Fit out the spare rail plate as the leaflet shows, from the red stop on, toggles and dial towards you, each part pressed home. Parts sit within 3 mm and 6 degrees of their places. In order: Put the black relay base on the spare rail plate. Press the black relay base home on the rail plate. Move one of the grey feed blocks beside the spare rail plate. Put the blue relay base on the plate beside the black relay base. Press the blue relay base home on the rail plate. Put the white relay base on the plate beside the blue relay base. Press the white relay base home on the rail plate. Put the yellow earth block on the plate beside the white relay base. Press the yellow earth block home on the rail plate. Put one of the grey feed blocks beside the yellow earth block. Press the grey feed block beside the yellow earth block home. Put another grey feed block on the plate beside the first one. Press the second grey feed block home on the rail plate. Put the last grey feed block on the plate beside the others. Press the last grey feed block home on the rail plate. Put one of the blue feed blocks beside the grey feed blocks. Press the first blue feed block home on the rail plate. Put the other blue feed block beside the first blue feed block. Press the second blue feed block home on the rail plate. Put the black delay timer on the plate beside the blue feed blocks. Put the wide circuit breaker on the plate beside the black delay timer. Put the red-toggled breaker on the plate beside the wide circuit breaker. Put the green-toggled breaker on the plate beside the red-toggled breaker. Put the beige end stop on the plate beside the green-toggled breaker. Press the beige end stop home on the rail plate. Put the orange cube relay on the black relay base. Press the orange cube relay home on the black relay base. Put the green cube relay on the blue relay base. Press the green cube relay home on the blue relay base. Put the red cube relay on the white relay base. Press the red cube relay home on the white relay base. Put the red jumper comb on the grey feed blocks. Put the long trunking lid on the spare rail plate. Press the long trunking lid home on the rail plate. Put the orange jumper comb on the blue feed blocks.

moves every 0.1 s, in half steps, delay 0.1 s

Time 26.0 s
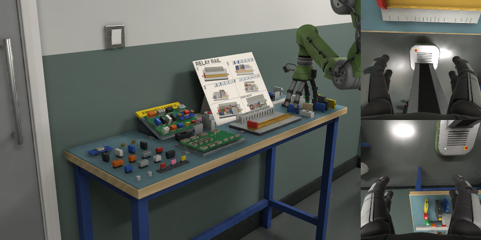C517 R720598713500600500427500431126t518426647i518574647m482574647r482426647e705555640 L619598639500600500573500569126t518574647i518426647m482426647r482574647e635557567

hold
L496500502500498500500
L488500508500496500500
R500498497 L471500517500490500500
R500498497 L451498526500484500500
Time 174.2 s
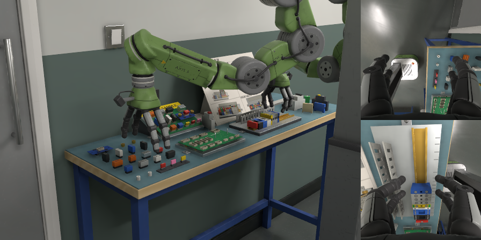C517 R604613678500600500569500427064t518459647i518539647m482545648r482452647e637559609 L476592516500600500434500575126t518574647i518426647m482426647r482574647e548550531

R584498560r500508500
R594500569m500496500
R600498575
R600500575r500501500
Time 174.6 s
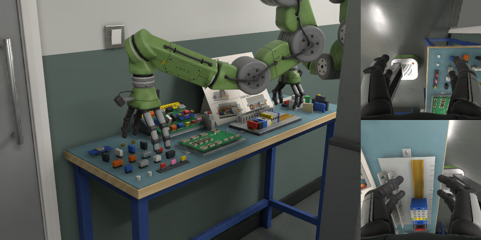C517 R620612689500600500568500427071t518456647i518543647m482545647r482455646e637558615 L476592516500600500434500575126t518574647i518426647m482426647r482574647e548550531

R600500575
R601498574
R601498574
R598500571501502499500
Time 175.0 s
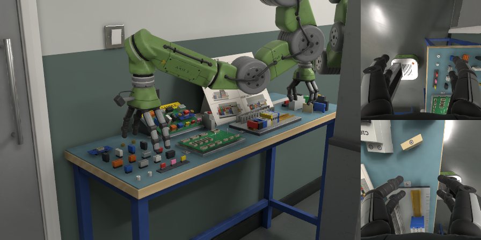C517 R640612704500600499568500427071t518456647i518543647m482544647r482456646e640556628 L476592516500600500434500575126t518574647i518426647m482426647r482574647e548550531

R588506564
R577510556
R553516540
R532516525
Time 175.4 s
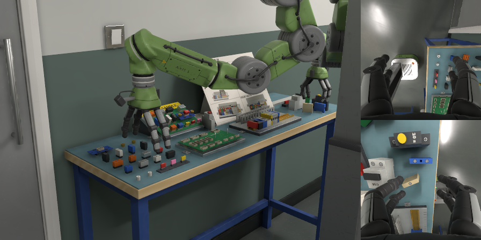C517 R658613718500600499568499427071t518456647i518543647m482544647r482456646e646552642 L476591516500600500434500575126t518574647i518426647m482426647r482574647e548550531

R513510510
R506502503
hold
hold
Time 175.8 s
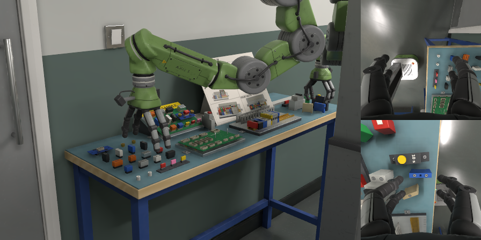C517 R663616722500600499568499427071t518456647i518543647m482544647r482456646e648551646 L476591516500600500434500575126t518574647i518426647m482426647r482574647e548550531

hold
hold
hold
R497498497
hold
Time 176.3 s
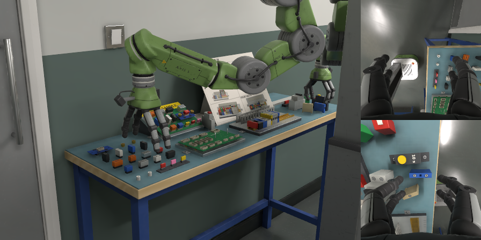C517 R663616722500600500568500427071t518456647i518543647m482544647r482456646e648551646 L476591516500600500434500575126t518574647i518426647m482426647r482574647e548550531

R500498497
hold
hold
R501510499500502500500
R501522499501504501500
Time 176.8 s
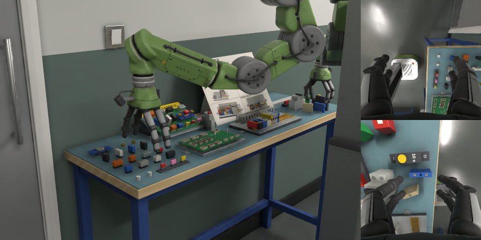C517 R663616721500600500568500426071t518456647i518543647m482544647r482456646e648552646 L476591516500600500434500575126t518574647i518426647m482426647r482574647e548550531

R501530499
R501528499
R501524499
R501516499500500500500
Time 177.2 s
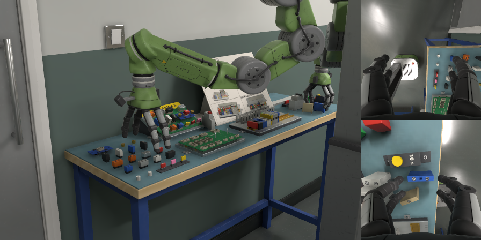C517 R663621722500600500567500425071t518456647i518543647m482544647r482456646e648553646 L476591516500600500434500575126t518574647i518426647m482426647r482574647e548550531

hold
R501500499
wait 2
Rt500513500i500488500
hold
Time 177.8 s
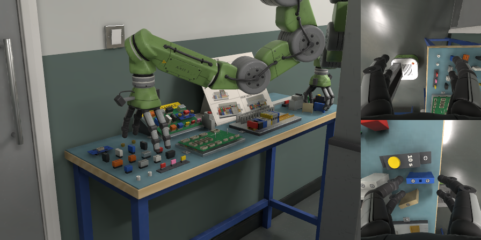C517 R663623722500600500567500425071t518456647i518543647m482544647r482456646e648553646 L476591516500600500434500575126t518574647i518426647m482426647r482574647e548550531

hold
Rt500503500
Rt500504500i500493499
Rt500505499i500490498
Rt500507499i500488498
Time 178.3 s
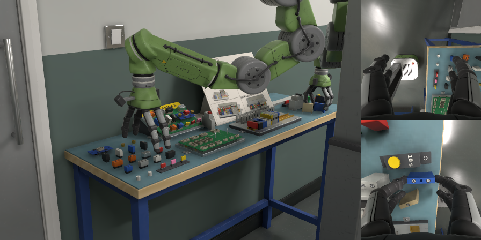C517 R663623722500600500567500425051t518467647i518534647m482544647r482456646e648553646 L476591516500600500434500575126t518574647i518426647m482426647r482574647e548550531

Rt500508498i500486497
Rt500509498
Rt500511497i500486497
hold
hold
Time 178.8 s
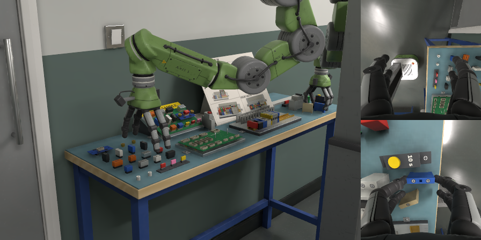C517 R663623722500600500567500425049t518468647i518533647m482544647r482456646e648554646 L476591516500600500434500575126t518574647i518426647m482426647r482574647e548550531

R500486497
R500470497
R498448496
R493434490
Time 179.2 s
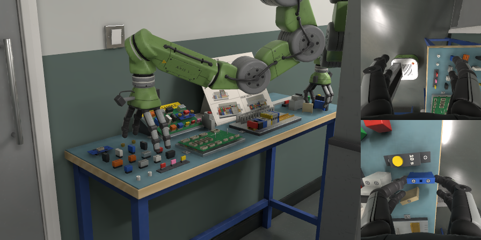C517 R663619721500600500567500425049t518468646i518533647m482544647r482456646e648553646 L476591516500600500434500575126t518574647i518426647m482426647r482574647e548550531

R477438481
R459456467
R438476449
R419490437499498501500
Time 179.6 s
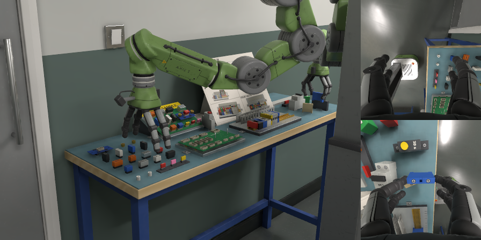C517 R657609717500600501567501425049t518468646i518533647m482544647r482456646e646552642 L476591516500600500434500575126t518574647i518426647m482426647r482574647e548550531

R409500428
R406500425499498499500
R406500425499498499500
R405500426499498501500
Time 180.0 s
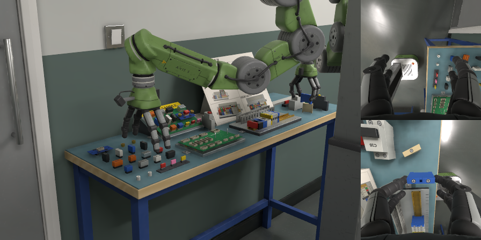C517 R638608703501600501568500426049t518468646i518533647m482544647r482456646e640555628 L476592516500600500434500575126t518574647i518426647m482426647r482574647e548550531

R405502426499498501500
R404502423499498501500
R404506424499498501500
R407512426
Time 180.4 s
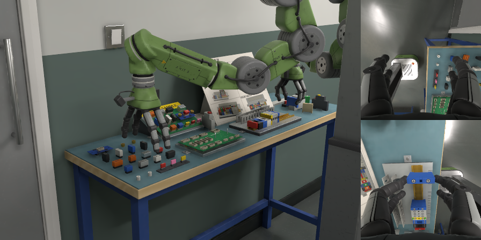C517 R618608687501600501569500427049t518468646i518533647m482544647r482456646e637557615 L476592516500600500434500575126t518574647i518426647m482426647r482574647e548550531

R416524434499498501500
R428536443
R449534460
R468526475500498503500
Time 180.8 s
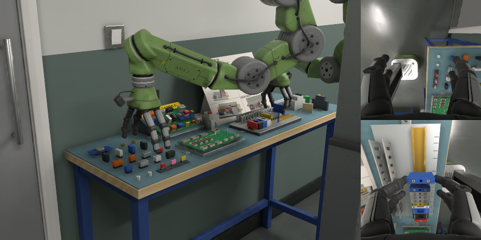C517 R602613675501600501569499428049t518468646i518533647m482544647r482456646e637560608 L476592516500600500434500575126t518574647i518426647m482426647r482574647e548550531

R486512489
hold
R501500499499500501500
hold
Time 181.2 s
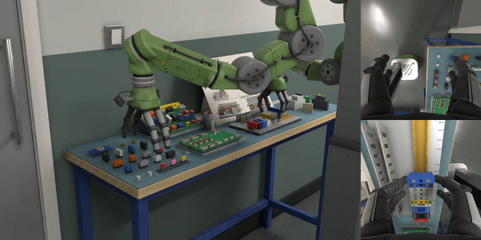C517 R599616673500600501570500429049t518468646i518533647m482544647r482456646e638561606 L476592516500600500434500575126t518574647i518426647m482426647r482574647e548550531

hold
R503498500
hold
R501502499
R498506496501502499500
R498508496
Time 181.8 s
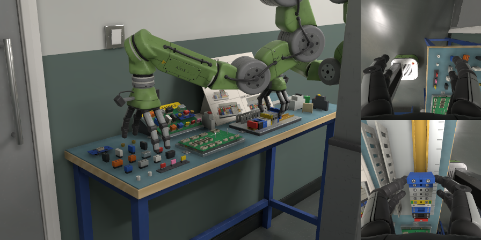C517 R599616673500600500570500428049t518468646i518533647m482544647r482456646e638561607 L476592516500600500434500575126t518574647i518426647m482426647r482574647e548550531

R500508497501500499500
R501506499
R501506499
R503504500
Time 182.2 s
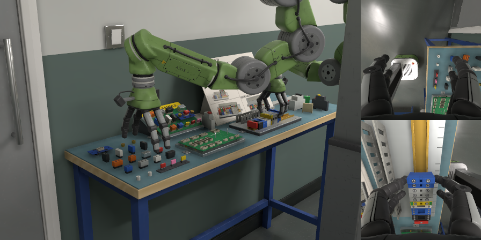C517 R598618672501600501570500428049t518468646i518533647m482544647r482456646e638562606 L476592516500600500434500575126t518574647i518426647m482426647r482574647e548550531

R503504500
R503502500
hold
hold
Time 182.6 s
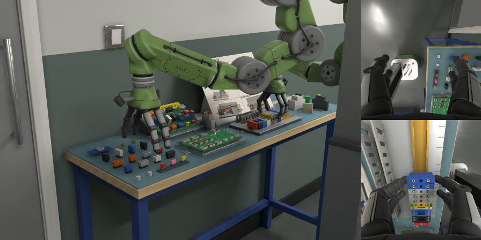C517 R598619672501600501570500428049t518468646i518533647m482544647r482456646e638562606 L476592516500600500434500575126t518574647i518426647m482426647r482574647e548550531

hold
hold
R503500500
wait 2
R503500500t500485500i500513500
Rt500478499i500514500
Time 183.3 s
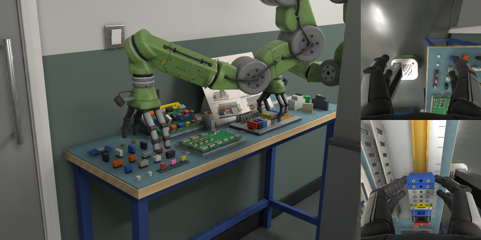C517 R598619672501600501570500428049t518468646i518533647m482544647r482456646e638562606 L476592516500600500434500575126t518574647i518426647m482426647r482574647e548550531

Rt500476499i500515500
R503500500t500494500i500506500
Rt500507501i500499500
Rt500511501i500496500
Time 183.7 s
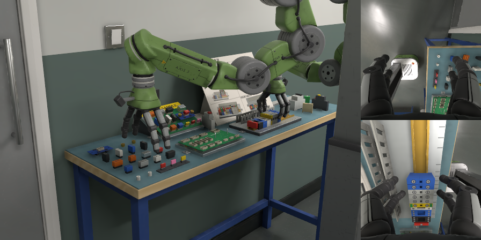C517 R599619672501600501570500428085t518446646i518547647m482544647r482456646e638562606 L476592516500600500434500575126t518574647i518426647m482426647r482574647e548550531

hold
hold
Rt500502500
Rt500501500
hold
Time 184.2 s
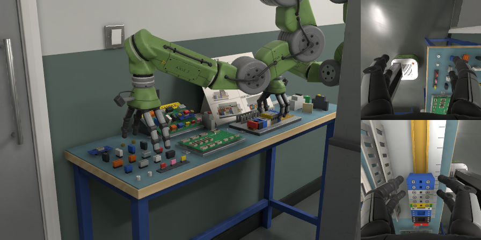C517 R599619672501600501570500428070t518457647i518543647m482544647r482456646e638562606 L476592516500600500434500575126t518574647i518426647m482426647r482574647e548550531

hold
R503472500t500505500i500495500m500495500r500506500
R503448500t500511500i500489500m500489500r500511500
R503456500t500512500i500488500m500488500r500512500
R506482503t500512500i500488500m500488500r500512500
